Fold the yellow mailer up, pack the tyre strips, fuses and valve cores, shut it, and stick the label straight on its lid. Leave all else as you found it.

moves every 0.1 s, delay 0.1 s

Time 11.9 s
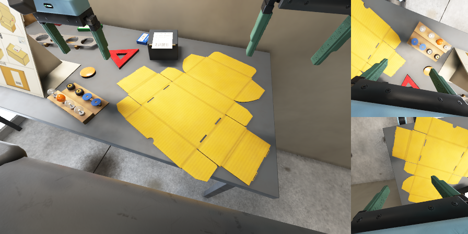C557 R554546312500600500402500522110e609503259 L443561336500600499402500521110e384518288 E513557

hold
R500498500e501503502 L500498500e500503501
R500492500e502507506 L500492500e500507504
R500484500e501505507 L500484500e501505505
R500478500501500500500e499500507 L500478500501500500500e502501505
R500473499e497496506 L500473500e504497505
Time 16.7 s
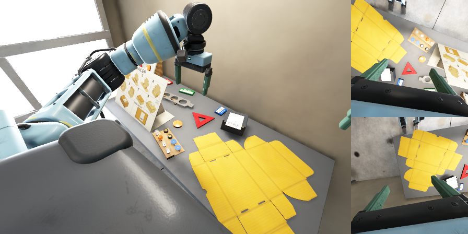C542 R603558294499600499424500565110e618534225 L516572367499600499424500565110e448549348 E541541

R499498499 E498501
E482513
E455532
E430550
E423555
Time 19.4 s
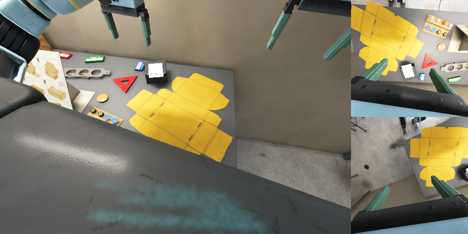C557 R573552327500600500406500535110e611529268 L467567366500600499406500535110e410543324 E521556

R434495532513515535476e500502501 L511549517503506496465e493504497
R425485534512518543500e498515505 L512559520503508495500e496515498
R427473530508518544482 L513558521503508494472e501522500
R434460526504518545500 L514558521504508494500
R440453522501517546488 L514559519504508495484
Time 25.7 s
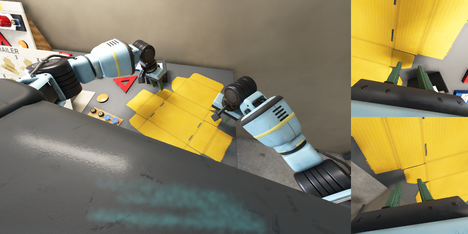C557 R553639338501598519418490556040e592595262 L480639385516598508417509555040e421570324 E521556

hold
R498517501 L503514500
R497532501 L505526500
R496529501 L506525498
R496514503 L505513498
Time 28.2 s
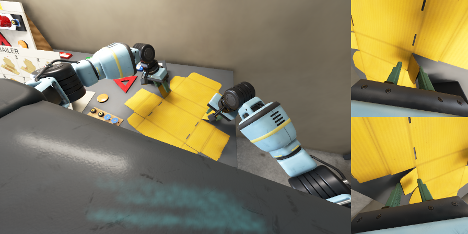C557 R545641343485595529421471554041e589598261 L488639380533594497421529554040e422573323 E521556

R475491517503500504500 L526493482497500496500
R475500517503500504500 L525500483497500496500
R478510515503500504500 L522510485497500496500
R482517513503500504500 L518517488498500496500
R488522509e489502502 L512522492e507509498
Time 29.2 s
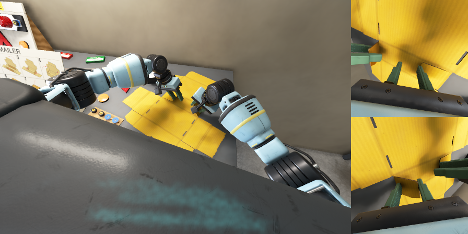C557 R527643356476590536424459551042e576596269 L506644370542590492424540551040e428578324 E521556

R522478485493500490500 L476469516507500510500
R526463479495500490500 L470461517508500509500
R521473464495500492500 L461473505506500508500
R511486454495500493500e524506486 L454487492504500507500e460485492
R499499446495500495500 L451500479503500505500
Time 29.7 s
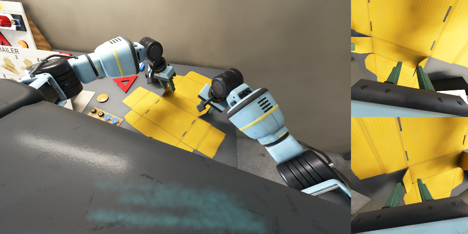C557 R537633344490596526419477554040e583594267 L493631374527596501419522555040e419569324 E521556

R490508442496500496500 L451508470502500504500
R485516440497500496500 L452515464502500503500
R484519442497500496500 L454517464502500503500
R485519446497500497500 L458518466501500503500
R486516454498500497500e500515481 L464516470501500503500
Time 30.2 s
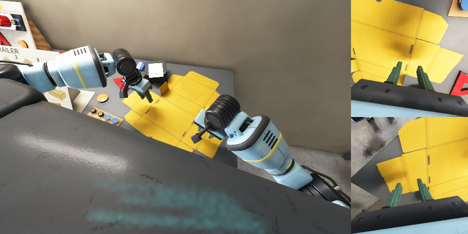C557 R532637314498598521418487555040e589604255 L466635358520598507418513556040e393566312 E521556

R491511468498500498500 L476512479
R495506483 L487507489500500501500
R498503493 L495503496
hold
hold
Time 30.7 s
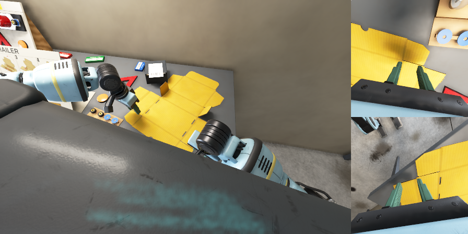C557 R527641299501598519417490556040e588609248 L455640348517598508417510556040e383564303 E521556

L500500500
hold
R500501500
hold
R500501500
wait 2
R493498512501488499508
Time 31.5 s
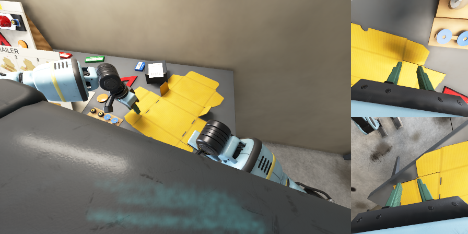C557 R527642299501598518417490556040e588609248 L455640348517598508417510556040e383564303 E521556

R487495524502476498517
R485493529502472498500
R485493528502471499508
R485493527503471499500
R484494527503472498508
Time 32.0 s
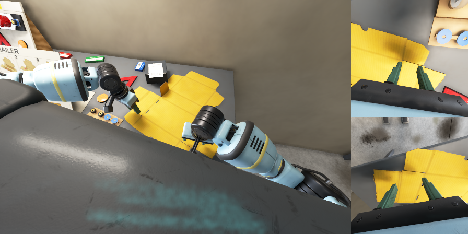C557 R521639311495598520402491519065e586602258 L455640348517598508417510556040e383564303 E521556

R485495528502472498500e493479522
R485496528502471499509
R485498528503471499500
R485500527503472499508
R485500527503472498500
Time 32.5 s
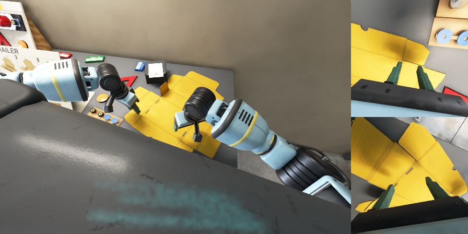C557 R513637326487597520406494465082e581592269 L455640348517598508417510556040e383564303 E521556

R485501527503472498508
R485502526502472499500
R487506523502475499500
R491517516502482499500
R496527509501490499500
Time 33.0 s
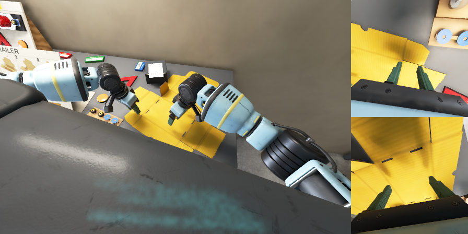C557 R504640341479597515438499422098e570584277 L455640348517598508417510556040e383564303 E521556

R499523504501496500500
R500515501 L500500500
R500511500
R501509499
R507509495 L502501499
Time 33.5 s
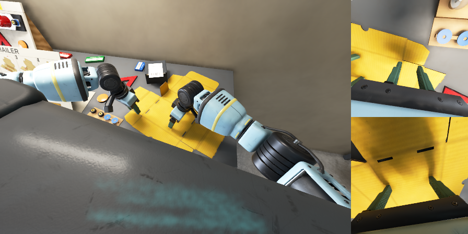C557 R503648343478596515443499418098e565586276 L455640348517598508417510556040e383564304 E521556

R514509490 L504501498500501500500
R520510486e524507493 L505500498
R523510485499500498503 L506499498500501500500
R521512487499500497503
R516514490
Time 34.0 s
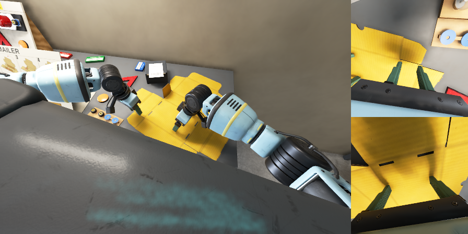C557 R509648338476596516443499418101e574588274 L457640347517598507418510557040e384564304 E521556

R511515493
L500500500
hold
hold
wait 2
L501498502
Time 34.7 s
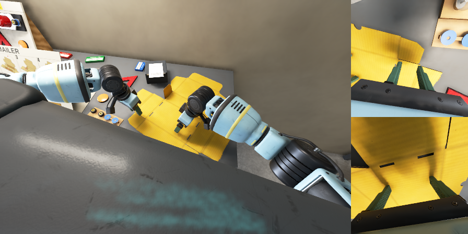C557 R511648337476596516443499418101e577589273 L457640347517598507418510557040e385564304 E521556

L502498502
hold
hold
hold
R506515497 L492504505
R504515499 L485508509
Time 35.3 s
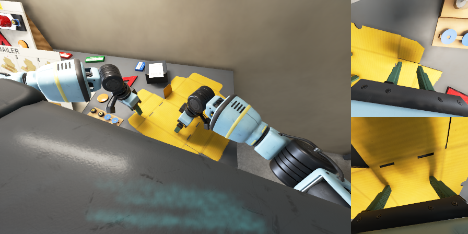C557 R511648337476596516443499418101e577589273 L457640347517598507418510557040e385564305 E521556

R501515501 L489507507
R499514502 L497504503
L502508501
L504514499
L504515499e504503503
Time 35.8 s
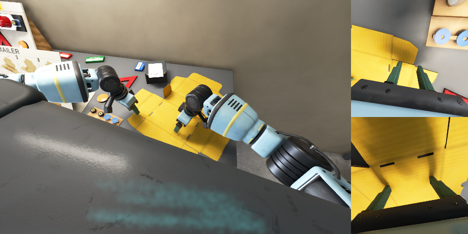C557 R510648338478597514443499418101e574588274 L453643350517598507418510557040e383565304 E521556

L504512499
R499514502 L507507497
L509504495
L508500496
L508498496499500499500
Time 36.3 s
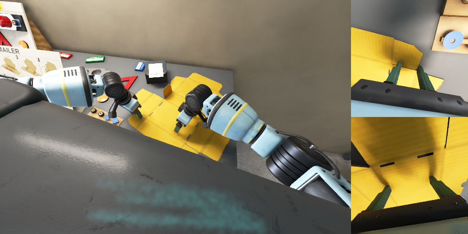C557 R510648338479597514443499418101e574588274 L455648348516598508418509557041e385567305 E521556

L508492497500500500500
L508485496501501502500
L511480494502501502500
L511481494501500501500
L500492502496500495500
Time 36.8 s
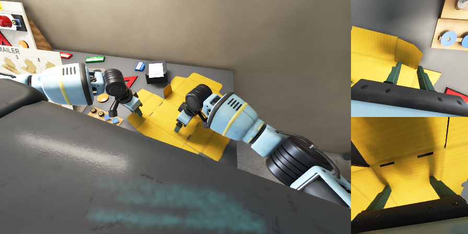C557 R511648338479597514443499418101e574588274 L457642347510599512418502557042e386565306 E521556

L488507510492501490500
L486516512492500488500
L496519504492500488500
L506514497495500492500
L513505494498500496500
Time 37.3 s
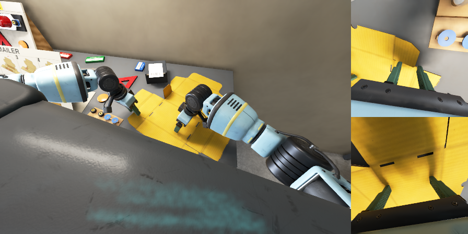C557 R510648338479597514443499418101e574588274 L454645349525597501419520556040e383565304 E521556

L512493493498500497500
L514484491496501495500
L518481488496501495500
L522482486496501495500
L523483486496500495500
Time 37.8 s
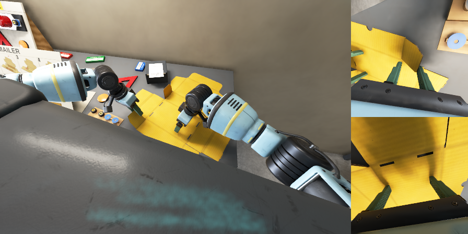C557 R510648338479597514443499418101e574588275 L459640345531595498421527555041e383564303 E521556

L524486485496500495500e503497505
L525493484497500496500
L525501484497500496500
L522510486497501496500
R499514502501501500500 L517516490497501496500
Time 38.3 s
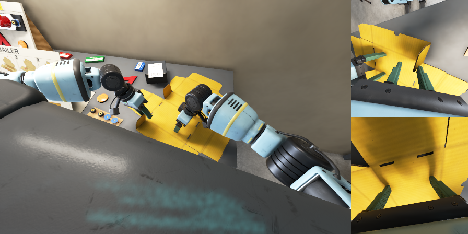C557 R510648338479597514443499418101e574588274 L472634336539592493423536553040e385564305 E521556

L509513495
hold
hold
hold
hold
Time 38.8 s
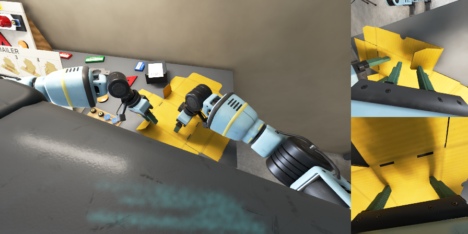C557 R510648338479597514443499418101e574588274 L477638333542590490425540552040e387568306 E521556

hold
L499503503
L498504503
hold
hold
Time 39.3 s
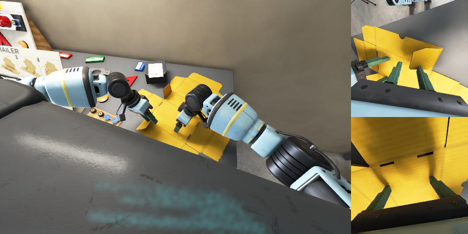C557 R510648338479597514443499418101e574588274 L477638333542590490425540552040e387568306 E521556

hold
L502511500
L504521499
L503521500
L500513502
L496499505502499503500
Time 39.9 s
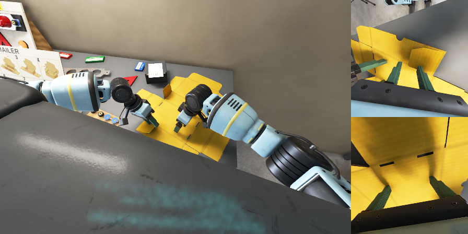C557 R510648338479597514443499418101e574588274 L478644332542590490425540552040e388570307 E521556

L491487508504499506500
L485476512505500507500
R499512501 L482471514505500507500
R501500500 L478471516505500508500
R503484499501502500485 L479473517505502507508
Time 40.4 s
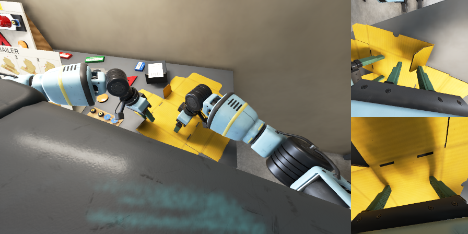C557 R510648337479597514443499418101e574588274 L472635336533594497421529554040e386566306 E521556

R509460499500510501500 L493482513505512504500
R514447498499518502481 L510493507505522501510e510497510
R519457499498523503500 L518500504504527500500
R520472502498525503493e516492498 L518500505504528499508
R521486504497526503500 L517501505504528499500
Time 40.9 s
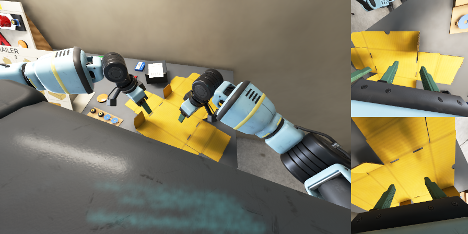C557 R516629337480596518426497433077e582583274 L471627342527596499438518576057e388562309 E521556

R521493505497526503494 L517500504504527499508
R522498504497527503500 L517501504504527499500
R523499505497527504494 L517500505505527499508
R523500505497527504500 L517500505505528499500
R523500505497527503493 L517500504504528499508
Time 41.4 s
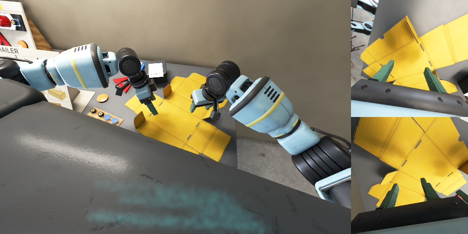C557 R528624339485596522403490478058e588584272 L481627344527596492485512598081e397564315 E521556

R522500505498527503500 L517500504504527499500
R523501505498527503494 L516501505505527499507
R523500505497527503500 L515503505505527499500e519500510
R522500504497527503496 L515506505504525499504e519500509
R519505504498524503500 L512514504503520499500
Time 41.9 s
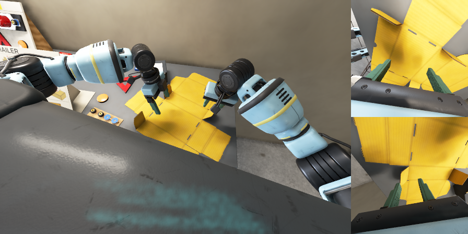C557 R541624342491597523406484529045e591586269 L490627347523596487537503593096e408565320 E521556

R516510503498519502500 L509523502502514499500
R510519502499511501500e501505496 L505537501501508500500
R504524502500505500500 L501545501
R501518500 L499539500
R500507499 L500526500
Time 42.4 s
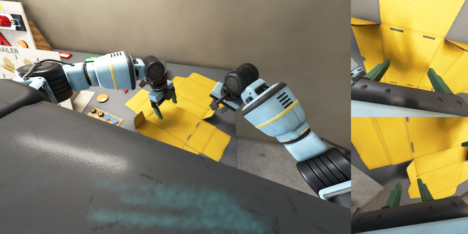C557 R548629344495597523419483555041e591589267 L494639348521597485557500582100e415572322 E521556

R500500500 L500518500
L500516499
L500516499
hold
hold
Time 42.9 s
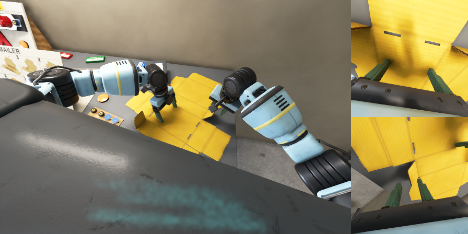C557 R548633344495597523419483556041e591590268 L494648350521597485557501582100e418575322 E521556

hold
hold
hold
R501499503
R501499505
R501499504
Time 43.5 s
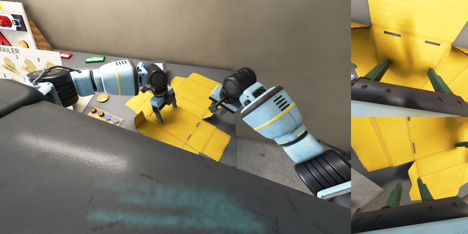C557 R548633344495597523419483556041e591590268 L494648349521597485557501582100e417575322 E521556

hold
hold
R490509512502499503500
R479516521504499507500
R476508521506499510500
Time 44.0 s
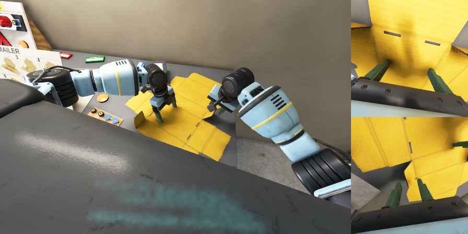C557 R545635347492597525419479555041e590590268 L494648349521597485557501582100e417575322 E521556

R478494519507500510500
R477493518506500508500
R475500519504500506500
R478510517503500504500
R483517515503500503500
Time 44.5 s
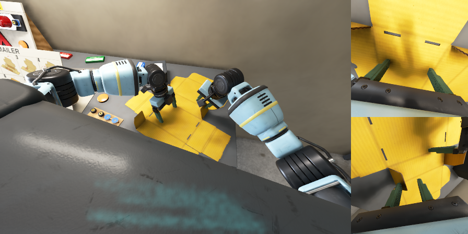C557 R532635357478591534423462552041e581591271 L494648349521597485557501582100e417575322 E521556

R489522510
R493523507500500501500
R497520504
R501513502
R506496498498500497500e505494503
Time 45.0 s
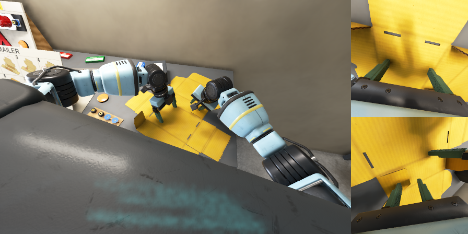C557 R527645360475590535424459551041e573592271 L494648349521597485557501582100e418575322 E521556

R511482494495500493500e509488506
R518472490494500491500
R523471484494500491500
R522475476494500492500
R517481467494500493500
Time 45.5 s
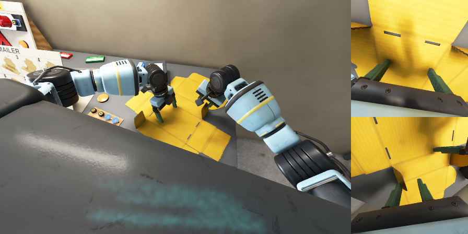C557 R535633354488595528420474554041e580588273 L494648349521597485557501582100e418575322 E521556

R506492458495500494500
R495503451497500496500
R487511448497500497500e512519480
R484515449497500497500e508518481
R483516450497500497500
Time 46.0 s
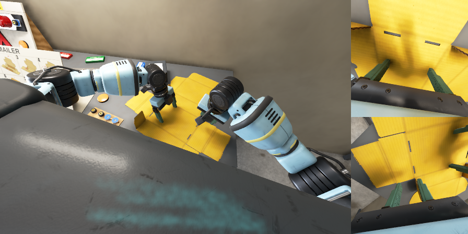C557 R535631331495597522418484555041e589594265 L494648350521597485557501582100e418575322 E521556

R483517451497500497500
R484516455
R486514461498500498500
R491510474
R495506487
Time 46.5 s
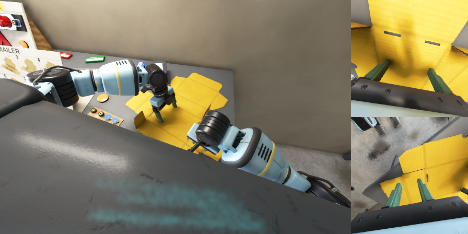C557 R526639304501598519417490555041e589604255 L494648350521597485557501582100e417575322 E521556

R498503495
hold
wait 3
R500501502
R500502502
R500503502
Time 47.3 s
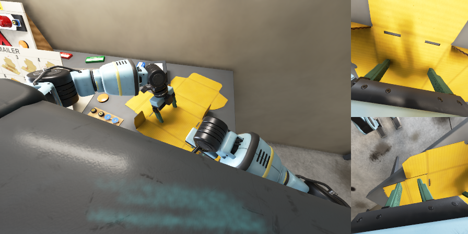C557 R525640301501598519417490555041e589606253 L494648349521597485557501582100e418575322 E521556

hold
hold
hold
R498512502e499501500
R495523502e497504498
R496522503
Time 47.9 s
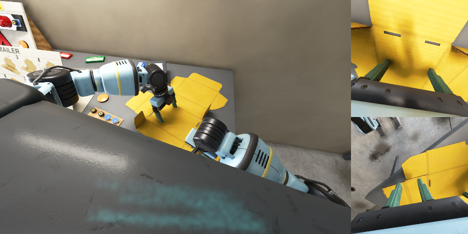C557 R525642301501598519417490555041e589606253 L494648349521597485557501582100e418575322 E521556

R496514505500501500500
R493507507
R490503508
R490502507
R494500505
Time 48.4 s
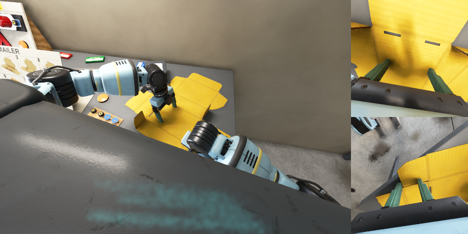C557 R522648303502598518418491556042e585607254 L494648350520597485557501582100e417575322 E521556

R495493505500499500500
R494485505498499498500
R491479507498500498500
R490479508499500499500e493485518
R501491501503500504500e517489504
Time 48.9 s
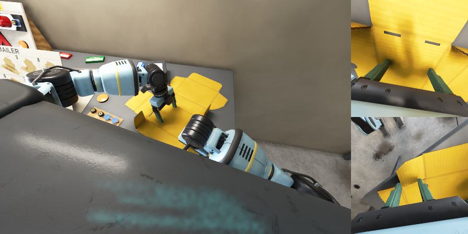C557 R521643304507599514417498556042e581605258 L494648349520597485557501582100e417575322 E521556

R513505492507500510500e536502481
R514517492508500512500
R504519499507500512500
R493513507505500508500
R487504510503500504500
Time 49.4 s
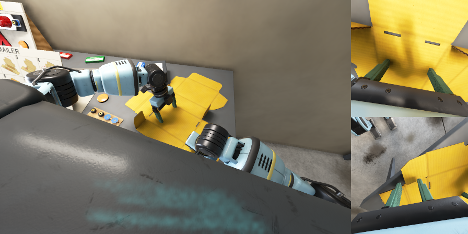C557 R524644302495597523419482555041e593606251 L494648349520597485557501582100e417575322 E521556

R488493510502500503500
R488483509502499504500
R484478512503499505500
R479479515504500505500
R478483517503500505500e487495513
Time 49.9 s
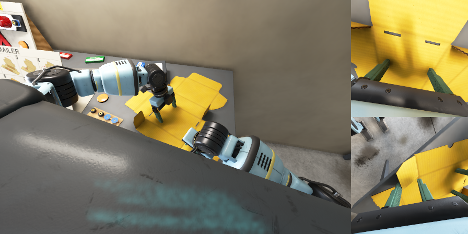C557 R518640305486595528420472554041e590606253 L493648350520597485557501582100e417575322 E521556

R476486518503500505500e485494514
R475493519503500504500
R475501519502500504500
R478510517502500504500
R483517514503500504500
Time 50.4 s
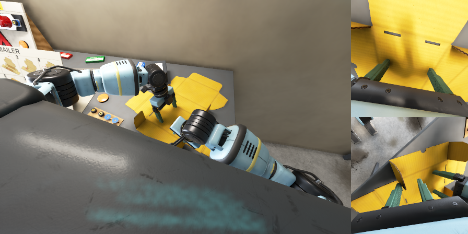C557 R507634313480592533423464553041e581604259 L494648350520597485557501582100e418575322 E521556

R489523510
R493524507
R497520504
R501512501
R505498498498500497500
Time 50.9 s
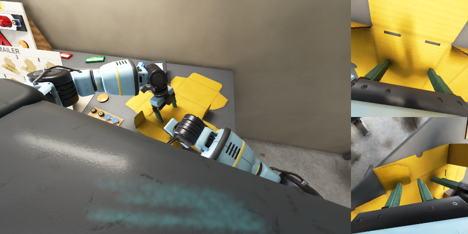C557 R499644318476590536424460551041e576607258 L494648350520597485557501582100e418575322 E521556

R509487495495500494500e502491511
R514477492494500493500
R519471489494500492500
R522470487495500492500
R523472486495498492504
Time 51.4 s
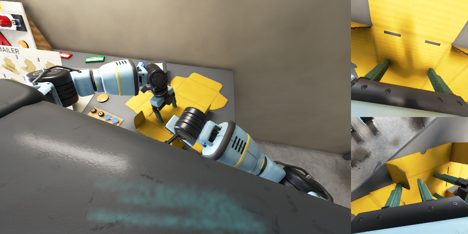C557 R505636314485595529421471554041e578603262 L494648349520597485557501582100e417575322 E521556

R515483487496488492500
R505494491499477493506 L500513498
R500500492500472493500e510487508 L501502497501499499500
R499500492500471493505 L504490494
R499499491500471493500 L514484487
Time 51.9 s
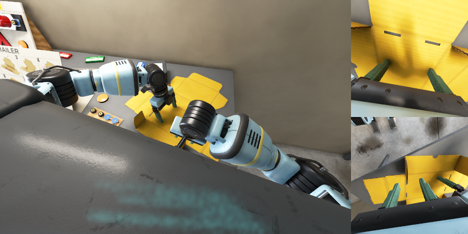C557 R510628307491597523406485529051e583597265 L494648348520597485557501582100e417575321 E521556

R498499490499471494505 L523485482500499499500
R499501490499471494500 L528493479e515499505
R500502491500471493505 L527496482
R499503491500472493500 L520498487
R499505491499474494500 L510500493
